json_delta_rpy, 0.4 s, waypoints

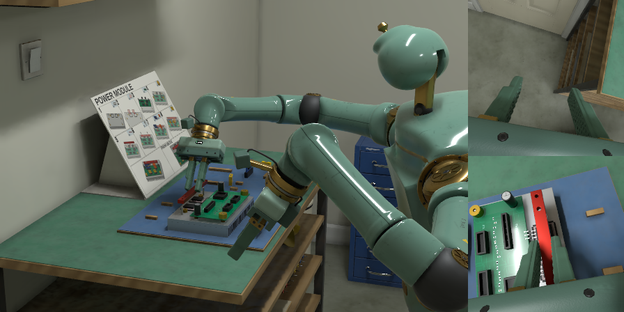R 645 -240 84, 16 58 -80, 96 -28 -1, 15. L 515 346 183, 53 -11 -84, -21 -98 0, 60. Camera 491 1568 702, 3 -96 -29, -100 -3 1

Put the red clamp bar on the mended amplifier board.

{"right": {"position": {"x": 0.7, "y": 2.3, "z": -6.4}, "rotation": {"roll": -0.6, "pitch": 0.4, "yaw": 0.0}, "grip": 0.08}, "left": {"position": {"x": -0.2, "y": 0.1, "z": 0.2}}}
